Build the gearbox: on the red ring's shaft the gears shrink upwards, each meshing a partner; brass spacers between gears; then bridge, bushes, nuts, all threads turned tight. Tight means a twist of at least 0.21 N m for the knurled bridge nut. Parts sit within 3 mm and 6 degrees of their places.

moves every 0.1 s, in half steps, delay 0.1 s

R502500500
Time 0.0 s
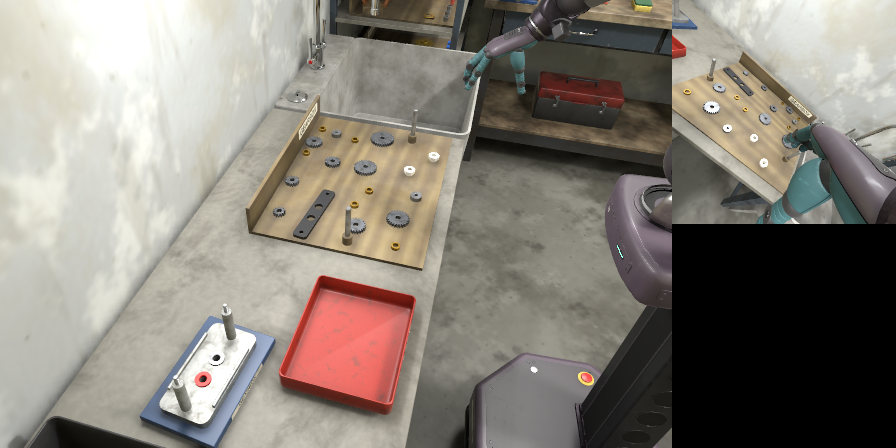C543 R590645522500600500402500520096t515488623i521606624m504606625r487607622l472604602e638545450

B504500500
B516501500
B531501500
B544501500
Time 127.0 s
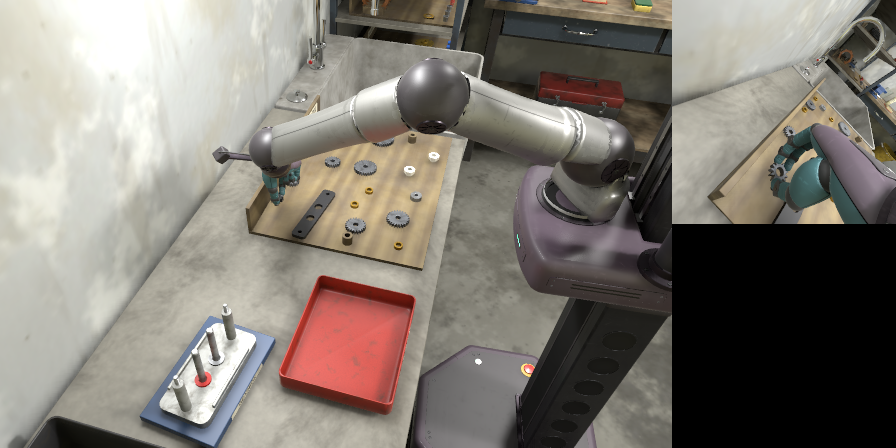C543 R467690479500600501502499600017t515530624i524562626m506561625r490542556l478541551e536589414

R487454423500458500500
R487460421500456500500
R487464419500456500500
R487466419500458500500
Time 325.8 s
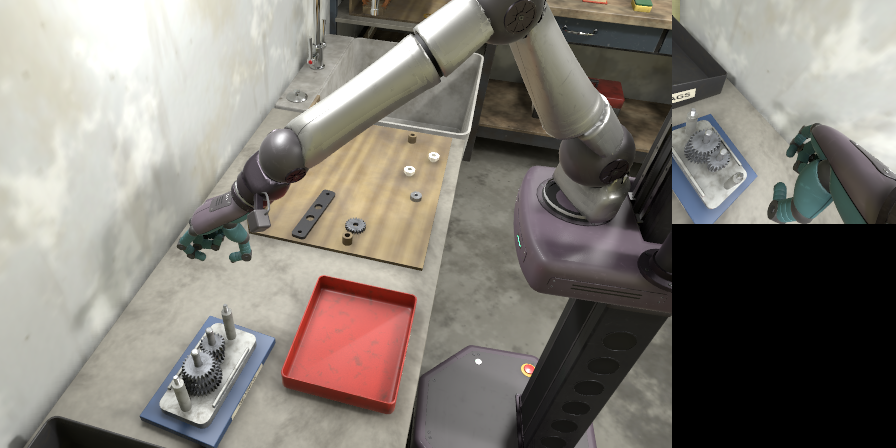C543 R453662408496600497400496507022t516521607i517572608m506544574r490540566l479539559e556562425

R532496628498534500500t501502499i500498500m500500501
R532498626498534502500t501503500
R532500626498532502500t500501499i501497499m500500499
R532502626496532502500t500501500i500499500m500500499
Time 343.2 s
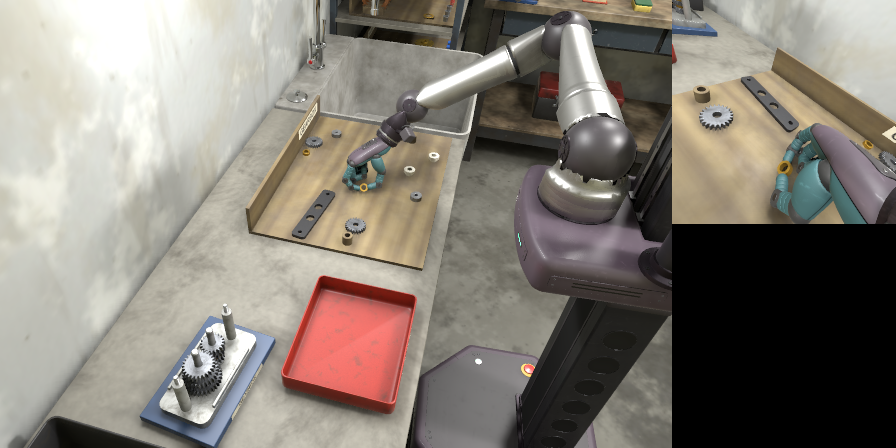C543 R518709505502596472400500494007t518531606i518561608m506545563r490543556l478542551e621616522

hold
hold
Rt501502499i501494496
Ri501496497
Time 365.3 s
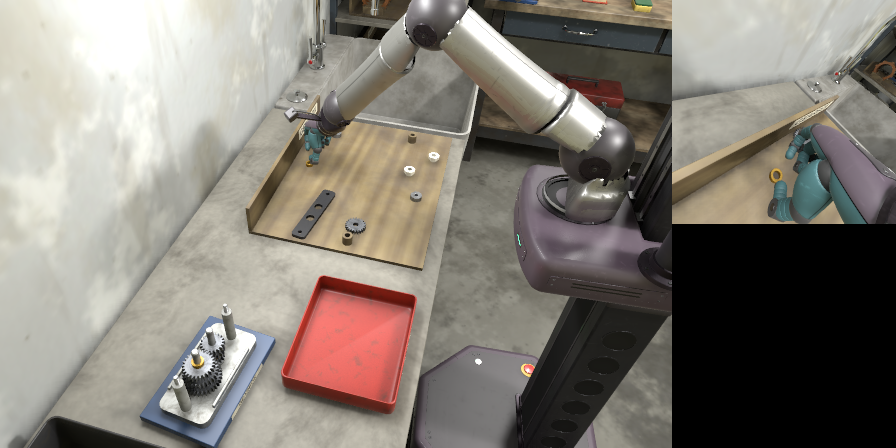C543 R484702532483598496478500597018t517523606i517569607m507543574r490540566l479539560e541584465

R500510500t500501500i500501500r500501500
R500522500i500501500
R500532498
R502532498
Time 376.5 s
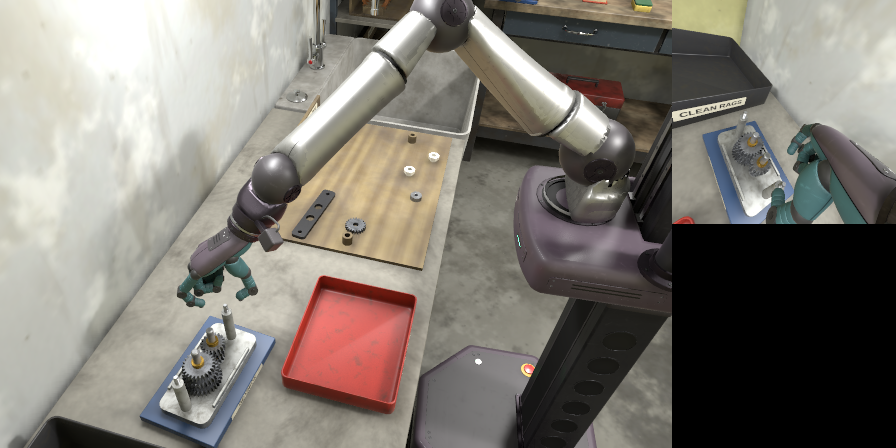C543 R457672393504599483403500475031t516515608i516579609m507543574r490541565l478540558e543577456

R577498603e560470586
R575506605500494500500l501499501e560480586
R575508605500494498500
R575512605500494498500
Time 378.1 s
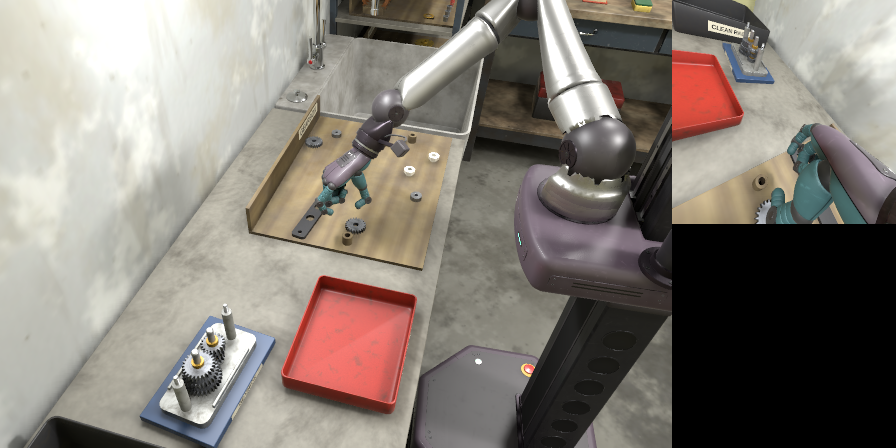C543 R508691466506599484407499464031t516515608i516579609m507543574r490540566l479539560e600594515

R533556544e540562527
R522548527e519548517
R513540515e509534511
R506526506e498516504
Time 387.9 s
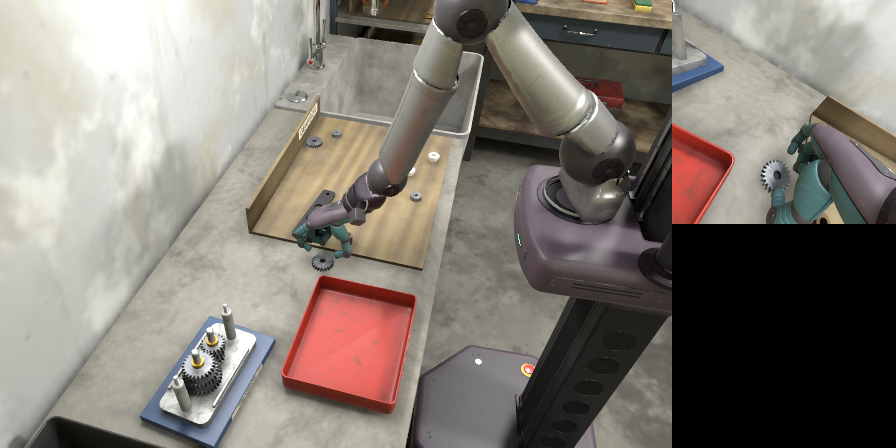C543 R494704446495599484405500530032t516515608i516579608m507543574r490540566l479539560e547569436

hold
R502504502
R504512502
R504524502
R504532500
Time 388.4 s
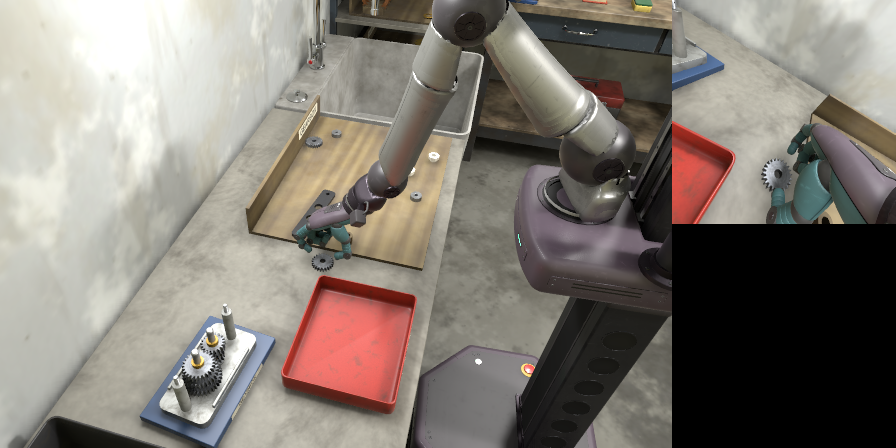C543 R495706446495599484405500530032t516515608i516579608m507543574r490540566l479539560e545571436

R502530500
R502524500
R502516502
R502512502
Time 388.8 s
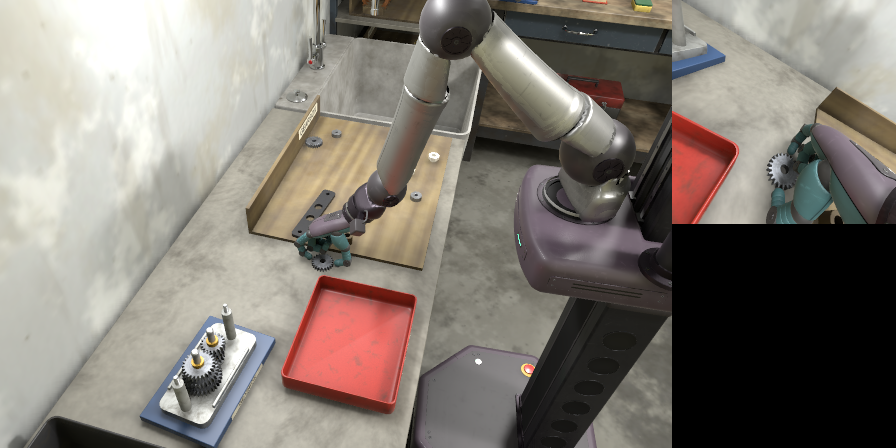C543 R495711446495599484405500530032t516515608i516579608m507543574r490540566l479539560e542575436

hold
hold
hold
Rt501505499i501495499
hold
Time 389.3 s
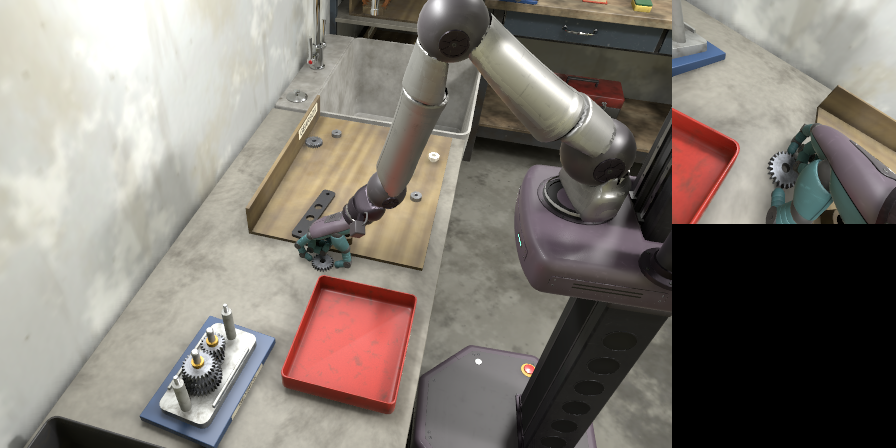C543 R495711446495599484405500530030t516515607i516577608m507543574r490540566l479539560e541576436

R500502500
Rt500505500i500495500
Rt499500500i500499500
Rt500502499i500498499m500500498r500500499l500500499
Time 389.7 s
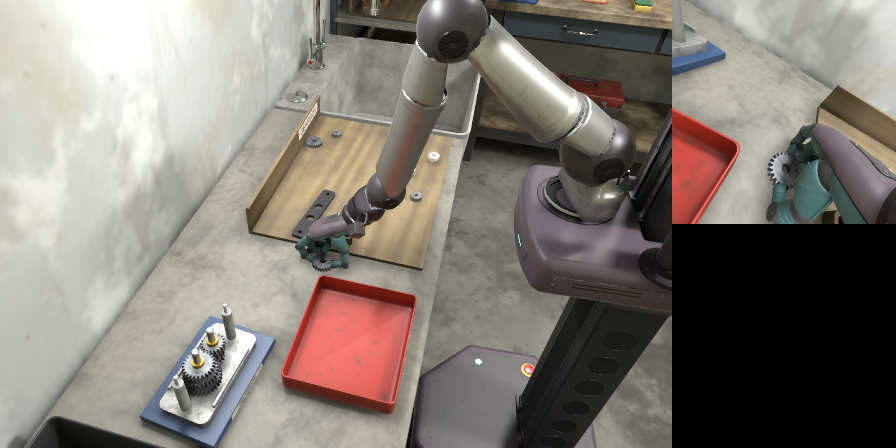C543 R494712446495599484405500530024t516519607i517573608m507543574r490540566l479539560e541576436

R502500502t500504499i500496498m500500497r500500497l501500497
Rm500500497
R502496502i501495499m500500497r500500497l501501497
R502488502t500504499m500500497r500500497
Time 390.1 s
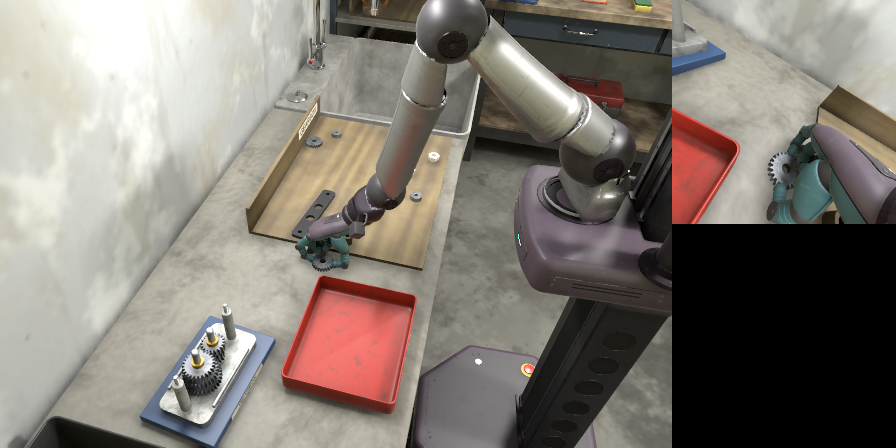C543 R494712446495599484405500530024t516520606i517573607m507543571r490540563l479539556e541576436

R502480502i500496499m500500497l500500498
R502470502t500502500i500498500m500500497r500500497l500500498
R502462502t500501500r500501498l500501498
R502454500m500501499l500501499
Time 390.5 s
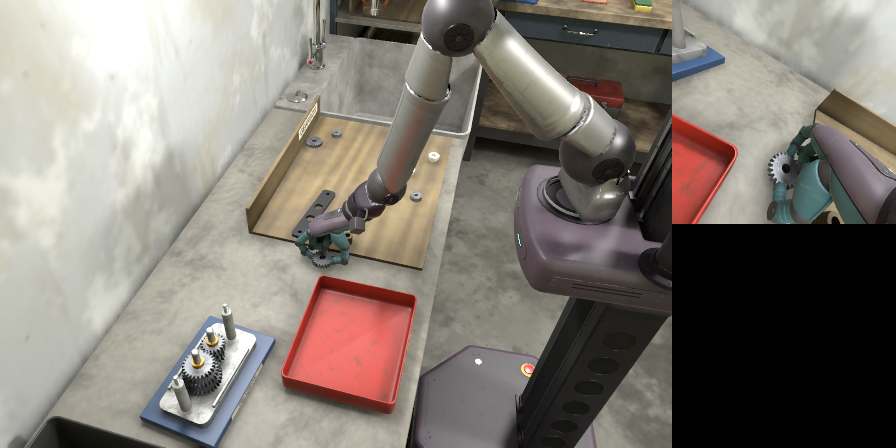C543 R494707446495599484405500530024t516520607i516574608m507543567r490540559l479540554e544572436

R502460500r500501500
R502474500498500500500t501502499i501496498
R502490502t501503499m500500499r500501499
Ri501495498m500500498l500500499
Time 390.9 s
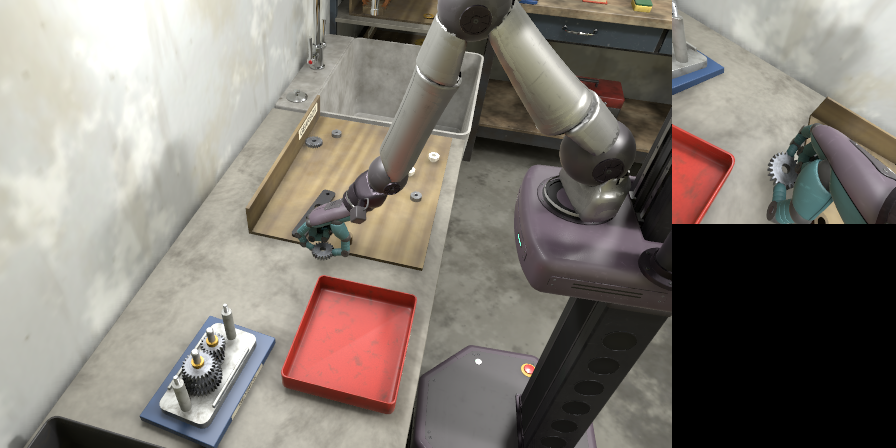C543 R494702446495598483405500530024t517520607i517573607m507544567r490541559l478541553e548568437

Rt500504499r500501498
Rm500501498r500501498l500501498
R502486500m500501498r500501498
R502466500
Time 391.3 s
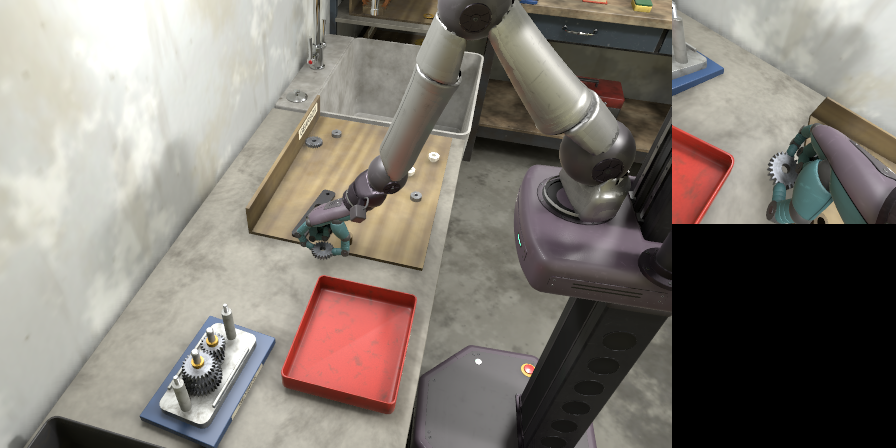C543 R494702446495598483405500530024t517520606i517573607m507545564r490543557l478542552e548568438

R498442498
R496420494
R489404485500498500500
R480392473500494500500
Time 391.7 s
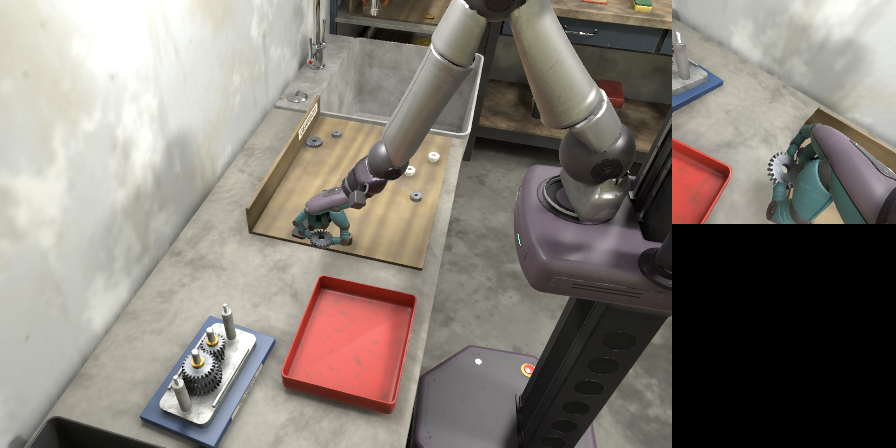C543 R493689444495598483405500530024t517520606i517573607m507545563r490543556l478542551e559559439

R469390460500488500500
R459396449500486500500
R450408435500482500500
R441422424500478500500
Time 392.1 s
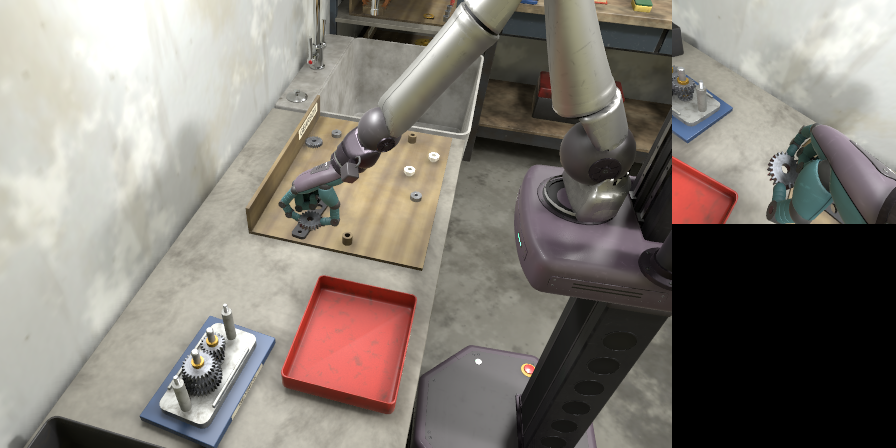C543 R486671435496598483402500522024t517520606i517573607m507545563r490543556l478542551e571551442

R434436416500476500500
R428452410500474502500
R426468405498474502500
R423480401498472500500
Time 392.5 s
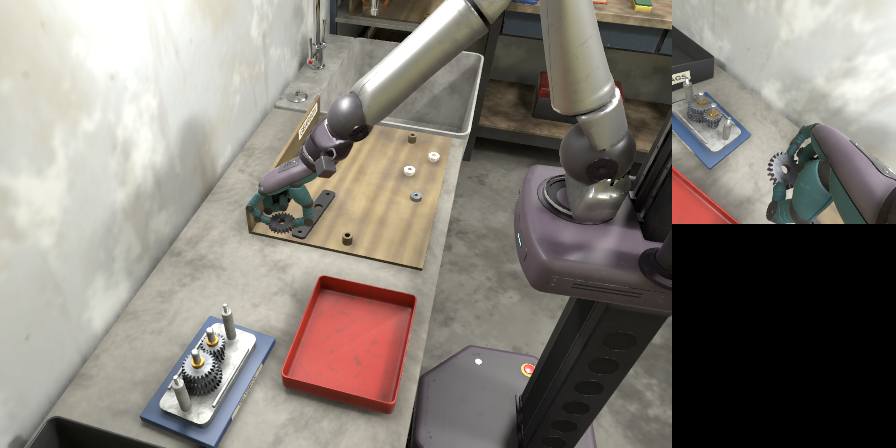C543 R473661419499599483400500506024t517520606i517573607m507545563r490543556l478542551e567553445

R423492401498472500500
R424502403500472502500e422558503
R428512406500474502500
R432520414500476502500
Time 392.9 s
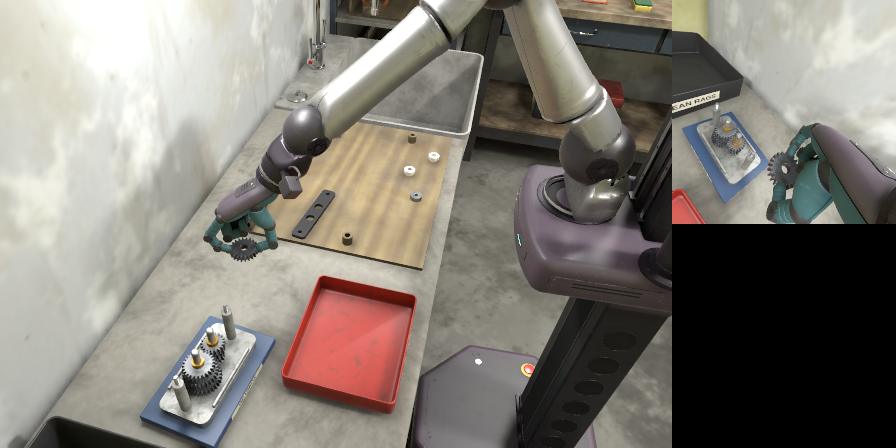C543 R459661401502599483401500489024t517520606i517573607m507545563r490543556l478542551e554563446

R441528426498480502500
R452532439498484502500
R467532454498490500500
R478532469
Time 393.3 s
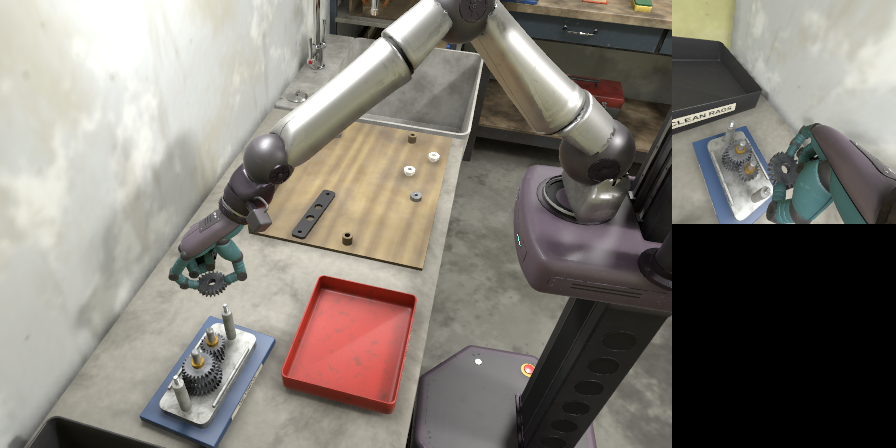C543 R449667389504598483402500478024t517520606i517573607m507545563r490543556l478542551e543574443

R489526485500498502500
hold
R500502500
hold
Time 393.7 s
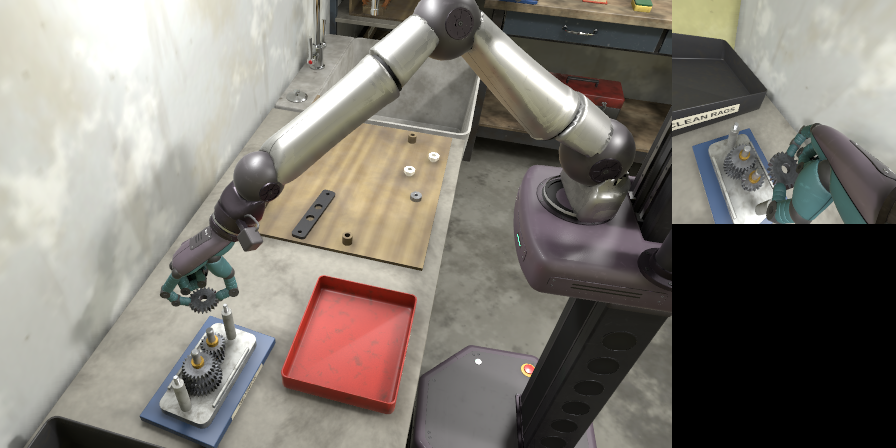C543 R447671387504599483403500477024t517520606i517573607m507545563r490543556l478542551e540577441

hold
hold
R509518479
R513538461
R513544461
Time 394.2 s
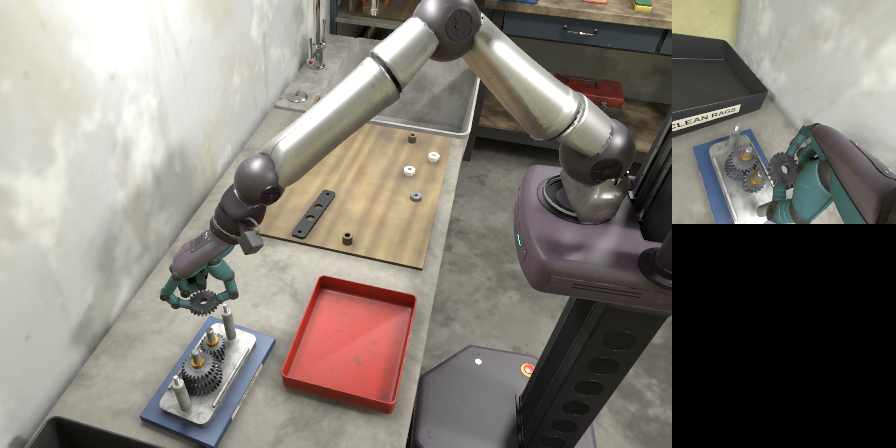C543 R448674383504598483403500477024t517520606i517573607m507545563r490543556l478542551e539578438

R507534482
R504522498
R502518504
R502516502
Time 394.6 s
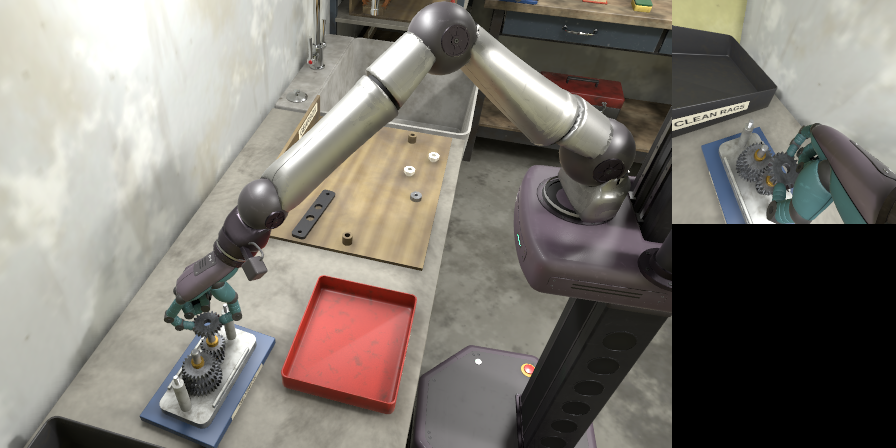C543 R449680381504598483403500477024t517520606i517573607m507545563r490543556l478542551e538580435

R502514502
R504510502
R504510502
R504518500
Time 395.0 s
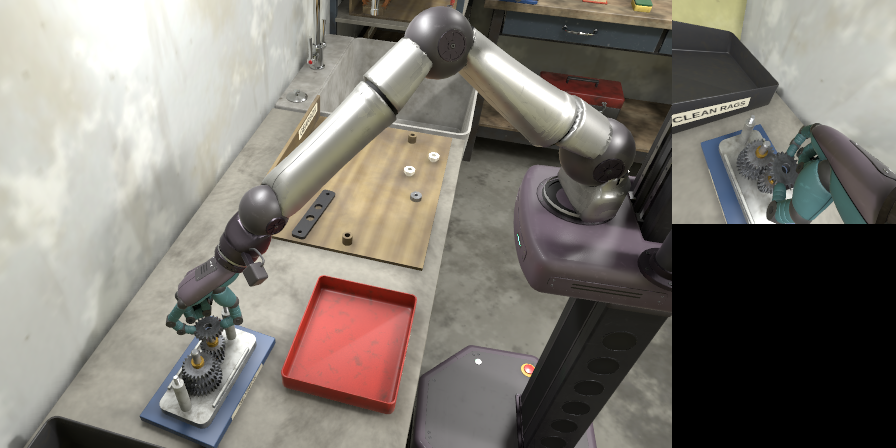C543 R449683381504599483403500477024t517520606i517573607m507545563r490543556l478542551e537582435

R502526500
R502526500
R502520502
R502510502
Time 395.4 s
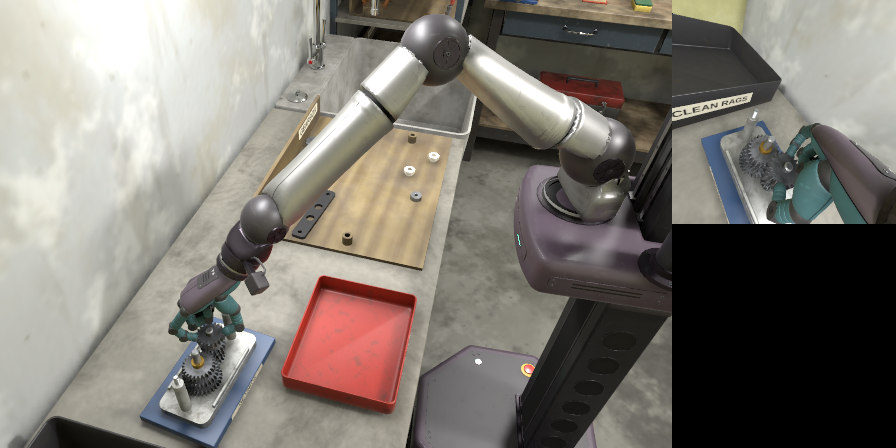C543 R449687381504599483403500477024t517520606i517573607m507545563r490543556l478542551e536584433

R502504502
R502502502
hold
hold
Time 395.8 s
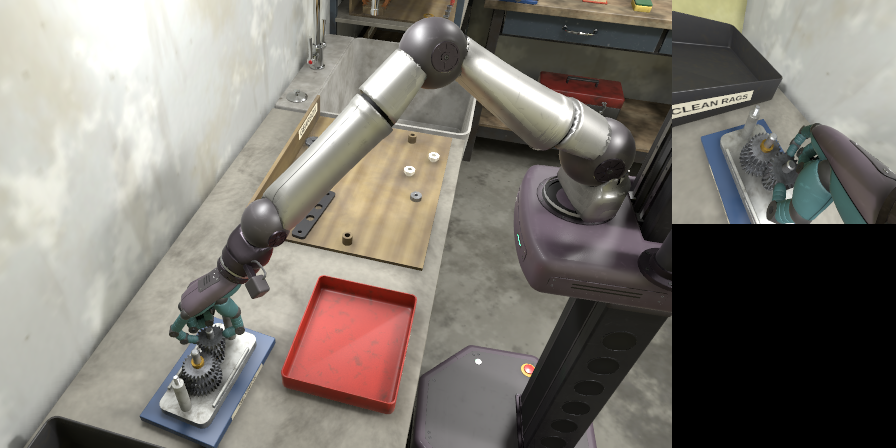C543 R449688381504599483403500477024t517520606i517573607m507545563r490543556l478542551e535585433

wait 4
R504496504
hold
hold
hold
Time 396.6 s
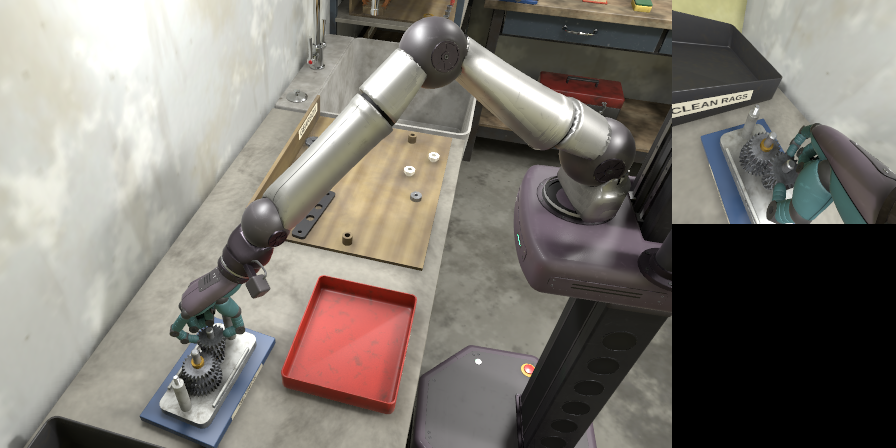C543 R449688381504599483403500477024t517520606i517573607m507545563r490543556l478542551e535585433

Rt500503499i500497499
R502496502t500501500i500499500
Rt500499500i500501500
R502492502t498497500i500503500
R502480502t498495501i499504500
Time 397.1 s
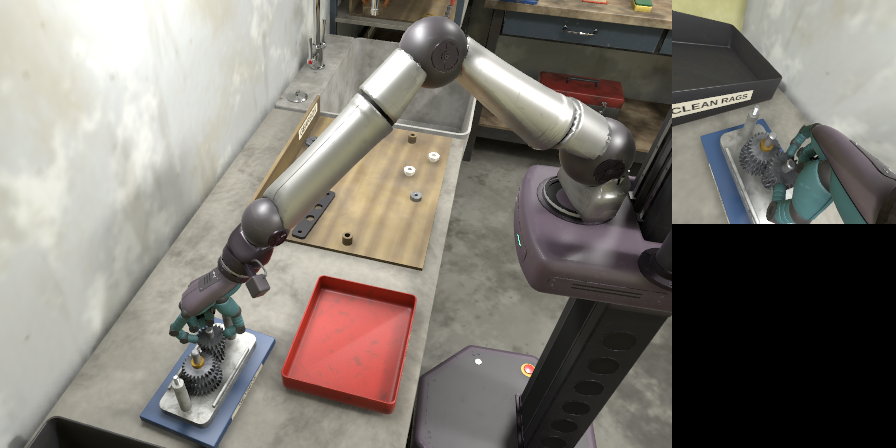C543 R449688381504599483403500477027t516519607i517575608m507545563r490543556l478542551e536584434

R502464502t500496501
R502442504i500502501m500499505r500499502l501498502
R505428512i500501501m500500506r500498506l500499503
R513428541500508498500m500500506r500499505l501498506
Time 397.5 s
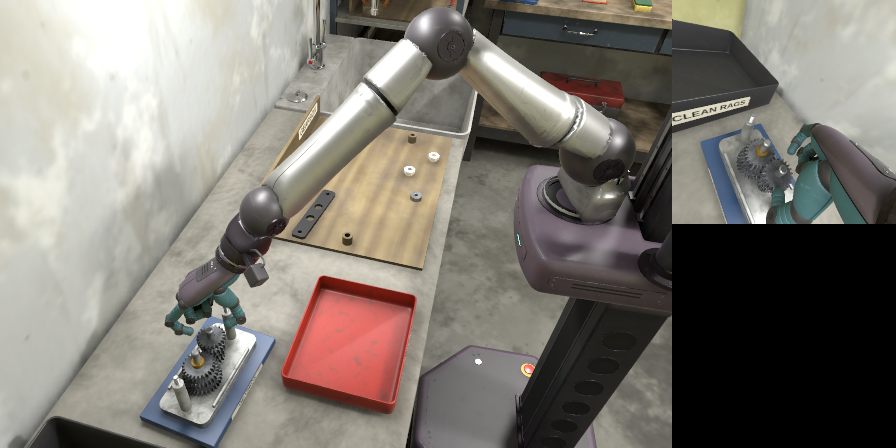C543 R449679382503599483403499477032t516515608i516578608m507544567r490541559l478540553e538580435

R519436577500518498500m500500505
R525454609500530500500m500499505r500500502l500500503
R530468622500538500500r500500502l500500502
R532482628500542500500r500500502l500500502
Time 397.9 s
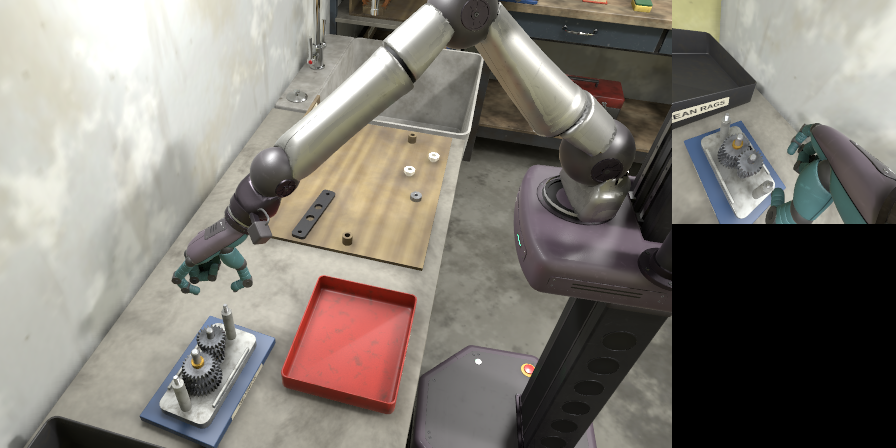C543 R453670398501598483400500493032t516515608i516579609m507544574r490541563l478539558e547569439

R530490628500544500500r500500502
R531496630500544500500
R531498630500544500500r500499501
R533500630500544500500r500499501
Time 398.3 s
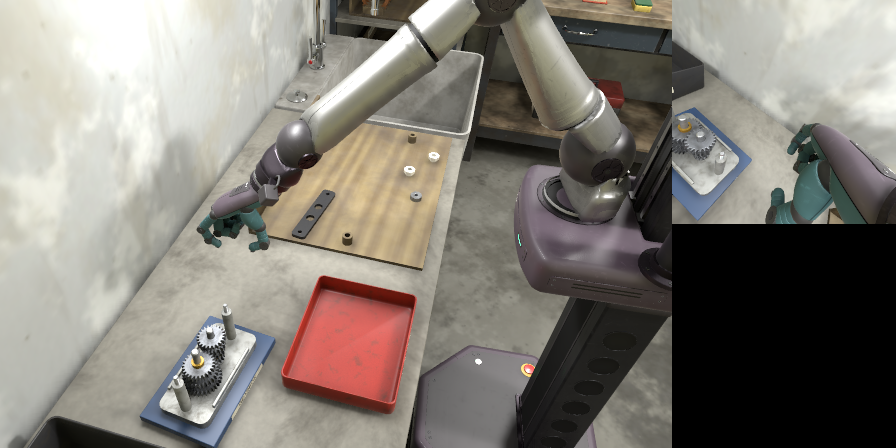C543 R457669421496598483402500521032t516515608i516579609m507544574r490541565l478539559e554562437

R533504630500544500500e517486491
R532506628502544500500e511492491
R530508628502544500500e503498490
R530508628500544500500e497502490
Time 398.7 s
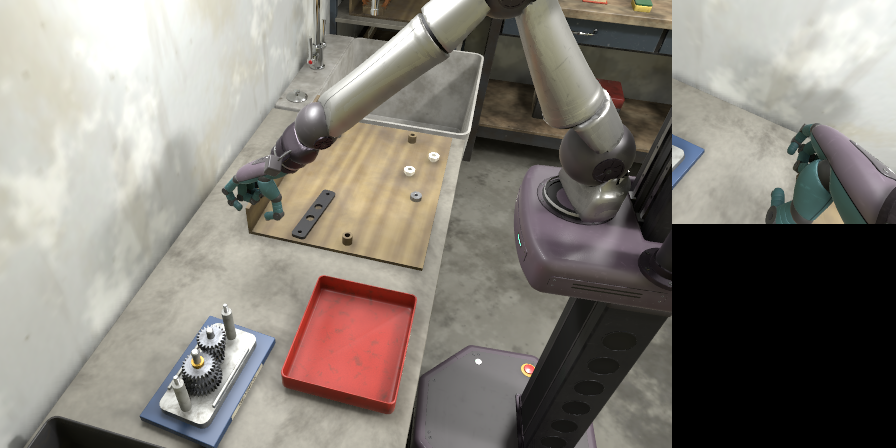C543 R463670445492598484412500547032t516515608i516579609m507544574r490540566l478539559e557560436

R530510628500544500500e491506493
R531514630500544500500
R530516628502544498500
R532516628502544498500
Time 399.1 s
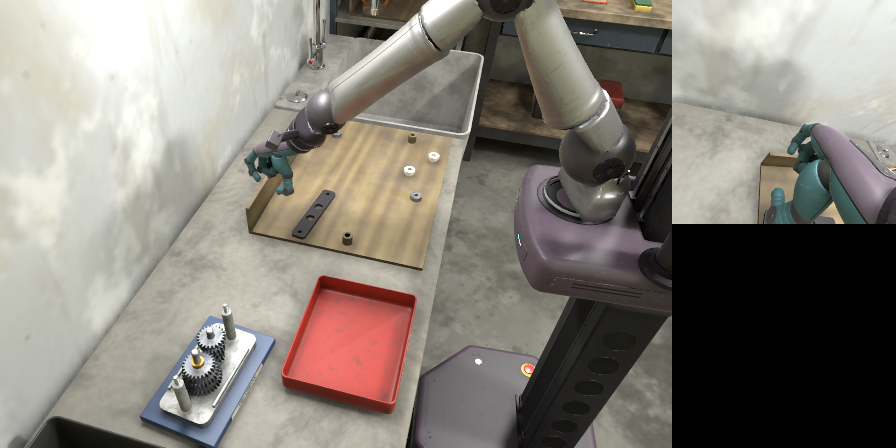C543 R468673468488598487428500569032t516515608i516579609m507544574r490540566l478539559e555561436

R530516628502544500500
R530518628500544500500
R530520626500544500500
R530522626500544500500
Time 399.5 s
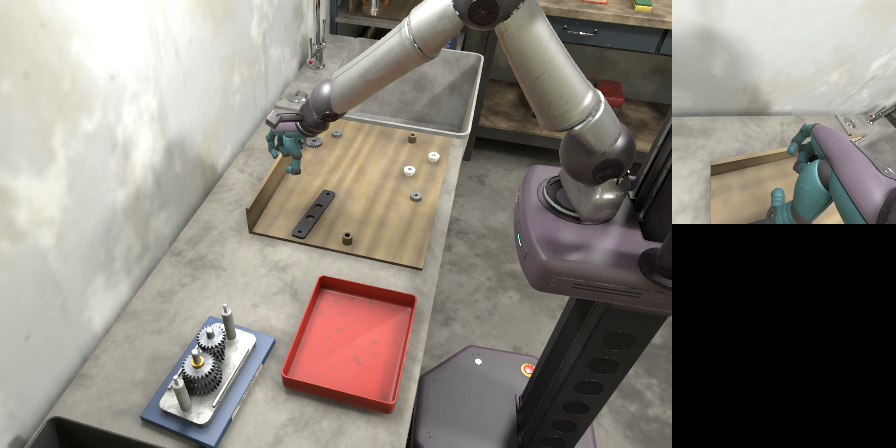C543 R473677492485598491450501586032t516515608i516579609m507544574r490540566l478539559e550565438

R530524626502544500500
R530526626502544500500
R530528624500544500500
R530530622500542500500
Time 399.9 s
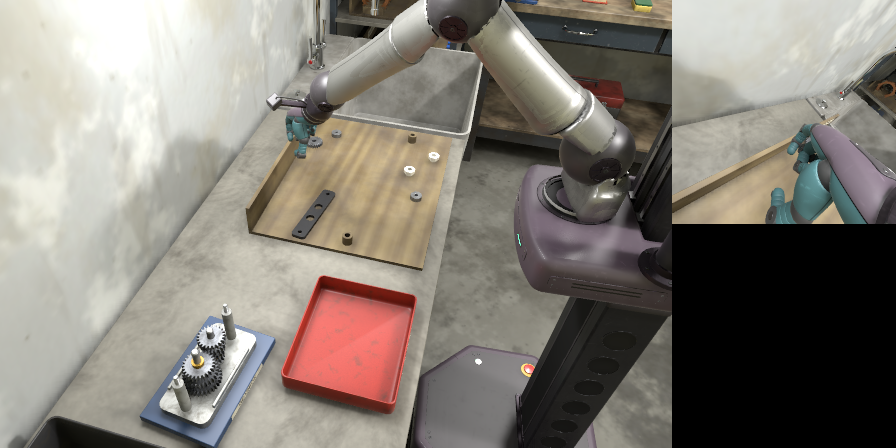C543 R477681515483599495476500597032t516515608i516579609m507544574r490540566l478539559e544573444

R530532622500542500500e467556554
R528536622502542500500e468564558
R528538620502542502500
R527542612502538500500
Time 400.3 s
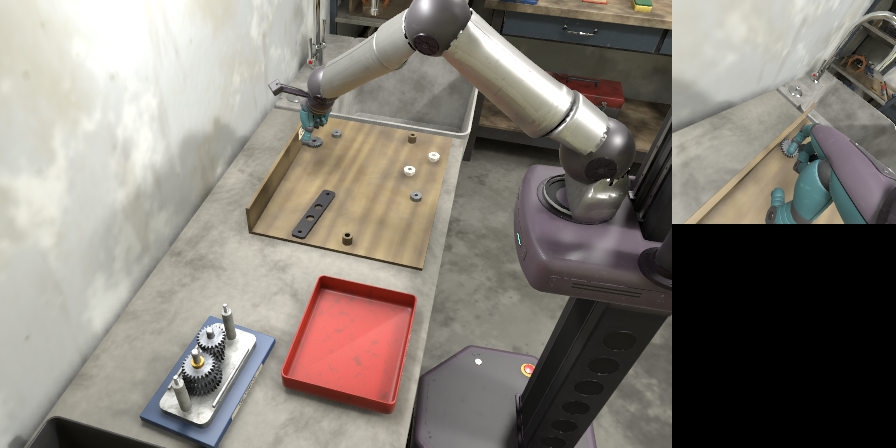C543 R482688537483599500502500600032t516515608i516579609m507544574r490540566l478539559e538584454

R525544601500534500500
R521546581500524500500
R516546565500514502500
R511542543
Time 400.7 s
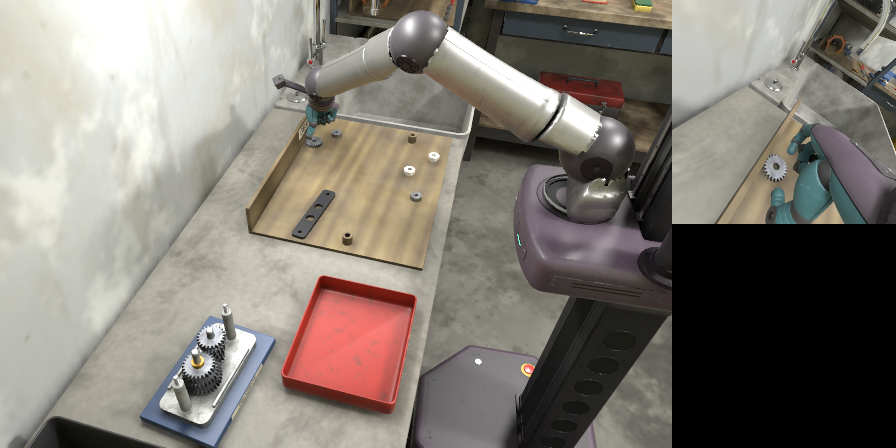C543 R486696554483599503519501598032t516515608i516579609m507544574r490540566l478539559e535596464

R508536526
R505522510
hold
hold
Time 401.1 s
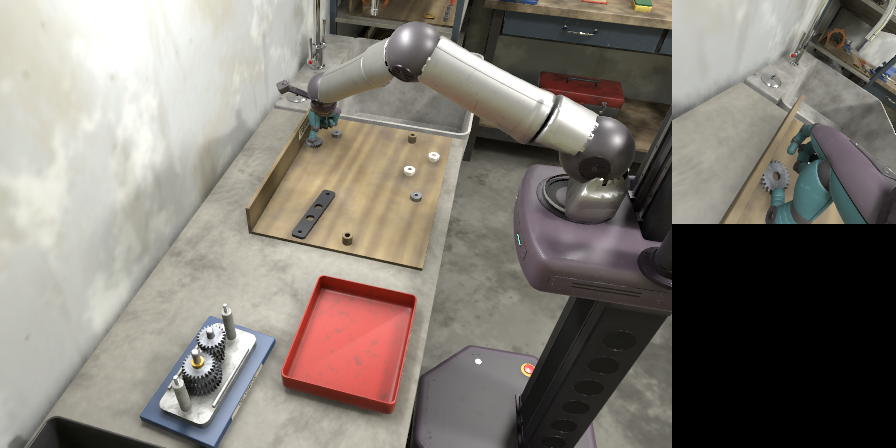C543 R487701557483598503519501598032t516515608i516579609m507544574r490540566l478539559e534601468

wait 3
R500500498
hold
hold
R502498498
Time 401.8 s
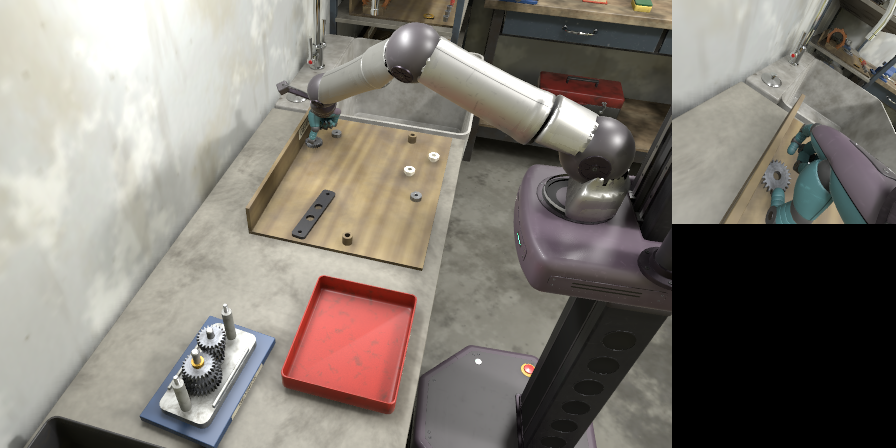C543 R486702557483598503519500598032t516515608i516579609m507544574r490540566l478539559e534601467

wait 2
R502518498
R502536498
R502540498
R502528500
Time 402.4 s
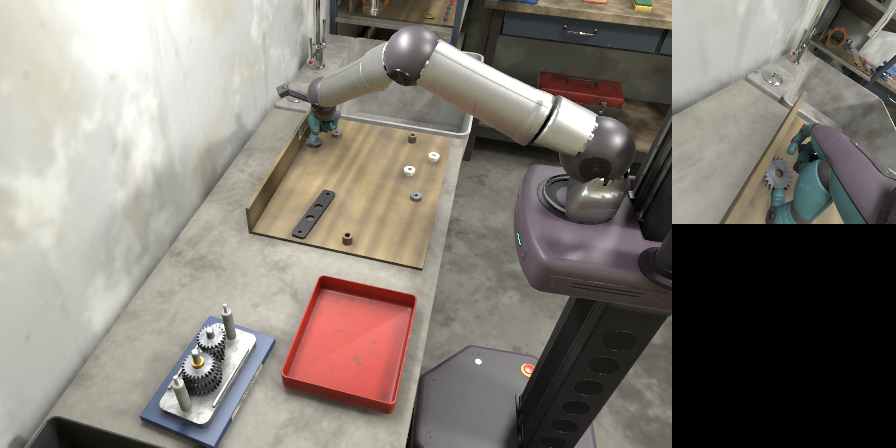C543 R486706557483598503519501598032t516515608i516579609m507544574r490540566l478539559e533604468

R504516500
R504510500
hold
hold
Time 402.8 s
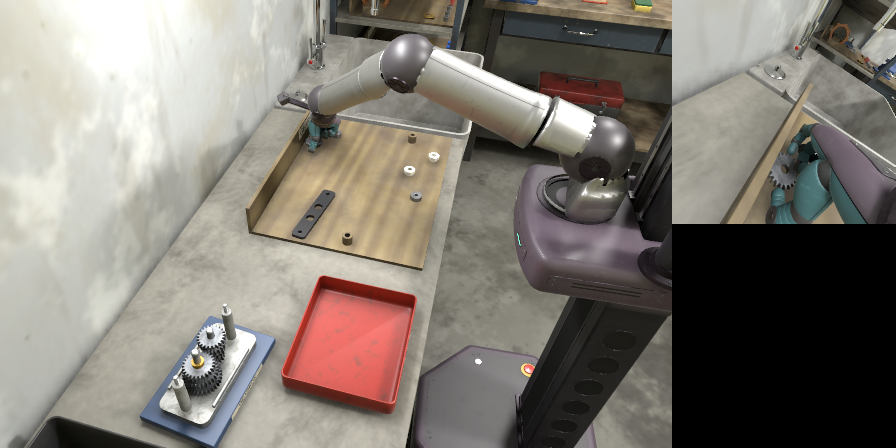C543 R487709557483598503519500598032t516515607i516579609m507544574r490540566l478539559e533606468

Rt500504499i500495499
Rt500505499
hold
Rt501505500i501495500
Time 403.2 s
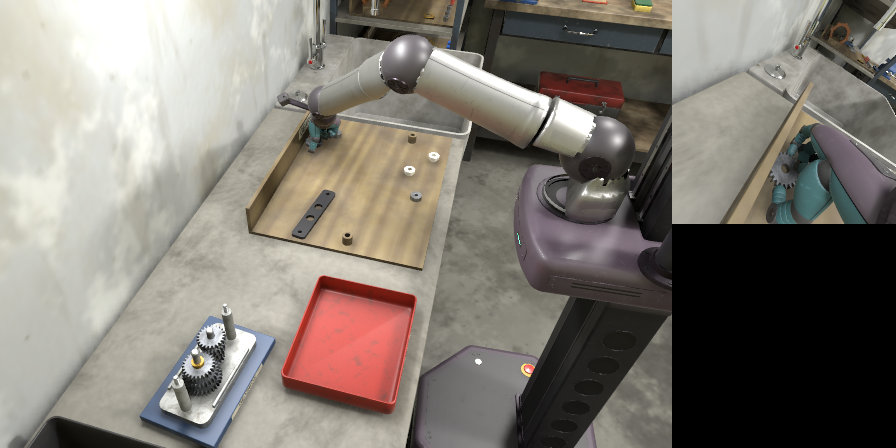C543 R487709557483598503519501598026t516519607i516574608m507544574r490540566l478539559e533606468

Rt500500499i500499500
Rt500502499i500497499m500500499r500500499l501500499
Rt500504499i501496498m500500497r500500497l501500497
R500492500
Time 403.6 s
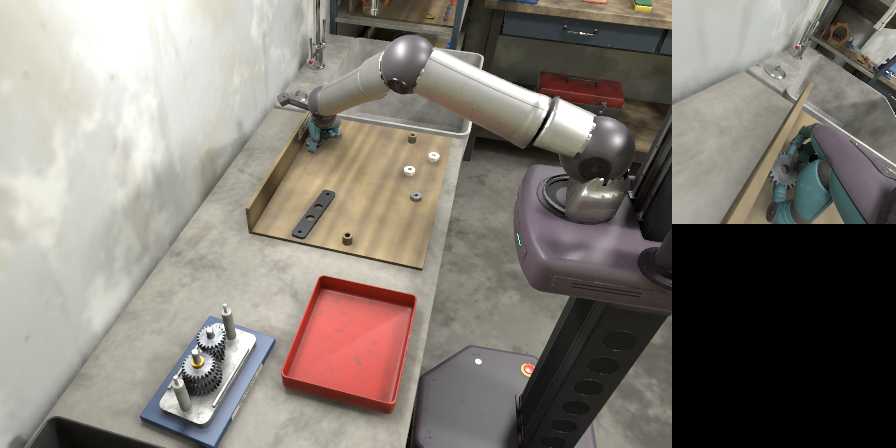C543 R487709557483598503519500598024t516520606i517573607m507544573r490540564l479539558e533606468

R502484500i501495499m500500497r500500497l501500497
R502474500t500504499m500500497r500500497
R502466498m500500497l500500498
R502458498m500500497r500500497l500500498
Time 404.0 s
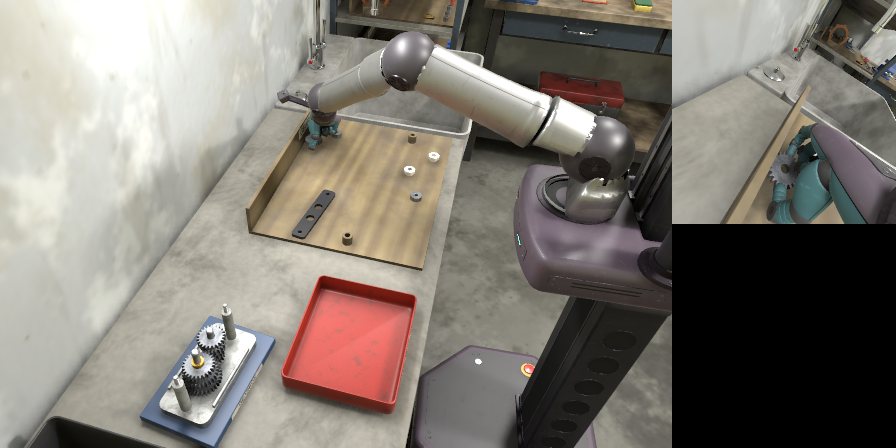C543 R487706557483598503519501598024t516520606i517573608m507544569r490540561l479539555e533604468

R502454498
R502466500m500500497r500501497l500501498
hold
Rm500500497l500501498
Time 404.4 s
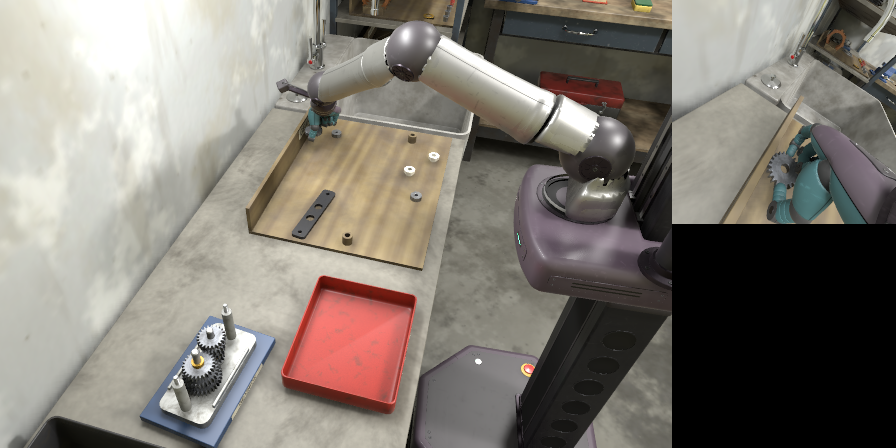C543 R487700557483598503519500598024t516520606i517573608m507544565r490541558l479540553e535599467

Rm500501498r499501499
hold
R502494498
R502476494m500500499r500501499l500501499
R499454486
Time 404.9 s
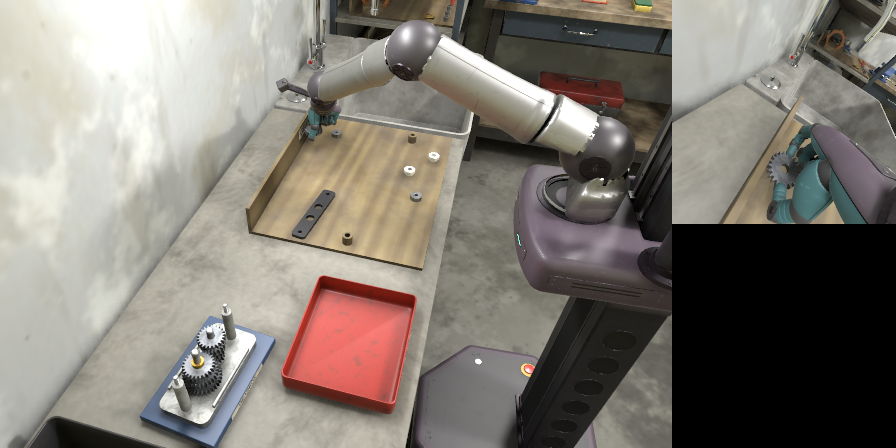C543 R486699556483598503519501598024t516520606i517573608m507545563r490542557l478541551e535599467

R494432470500496500500
R491422452500490500500
R483420429500482500500
R480424409500472500500
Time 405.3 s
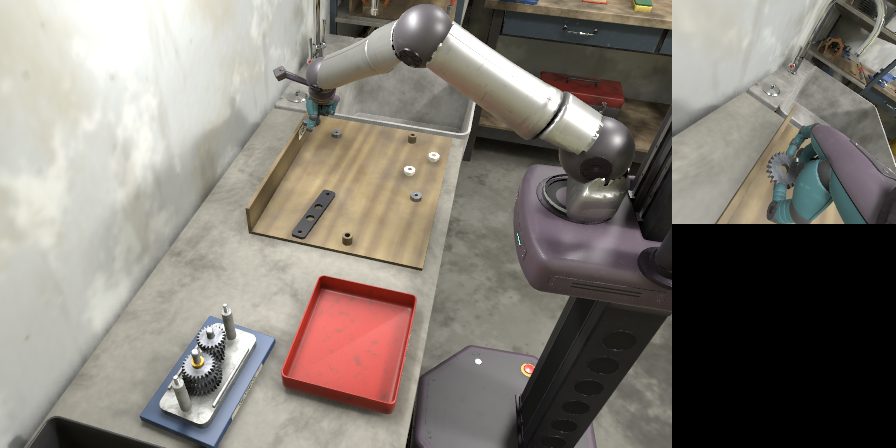C543 R485686549482598502514500599024t516520606i517573608m507545562r490542556l478542551e538588460

R475432393500466500500
R475440387500462498500
R474448383500460498500
R472454382500458500500
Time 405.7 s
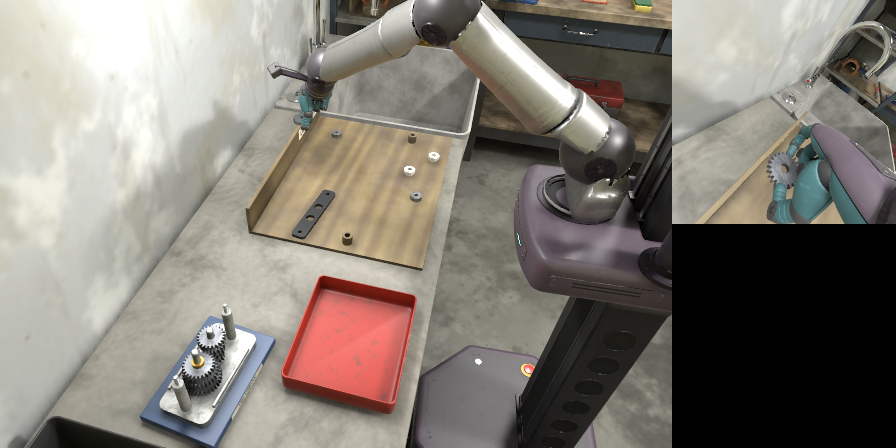C543 R480675529483599498491500600024t516520606i517573608m507545562r490542556l478542550e544574449

R472460380500458500500
R472462378500458500500
R472466378500458500500
R472470378498458500500e541460479
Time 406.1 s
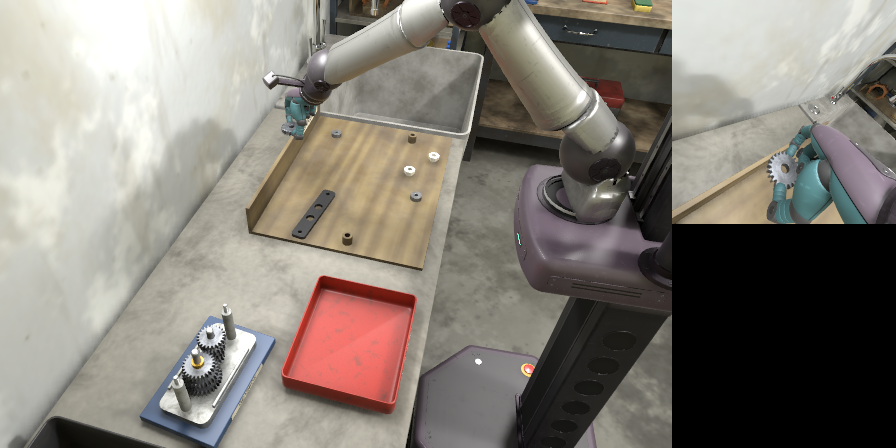C543 R474668507484599495465499594024t516520606i517573608m507545562r490542556l478542550e551565441

R472474378498458500500e539466485
R472474378498458500500e535470488
R472476378500458500500e531476490
R472478376500456500500e526480492
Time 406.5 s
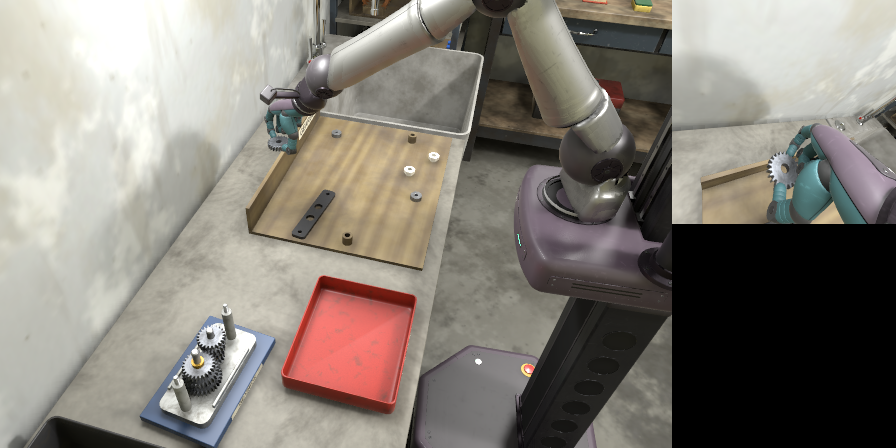C543 R469664484486599490442500581024t516520606i517573608m507545562r490542556l478542550e558559438

R472482376500456500500e520484497
R472484376498456500500
R470484376498458500500
R470486376498458500500
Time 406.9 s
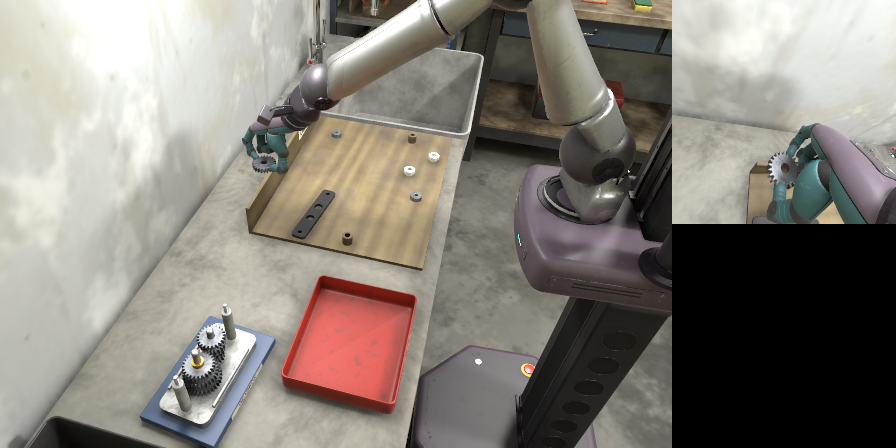C543 R463661461490599487422500562024t516520606i517573608m507545562r490542556l478542550e561557437

R472488376498458500500
R472490376498456502500
R472492376500456502500
R470494376500456500500
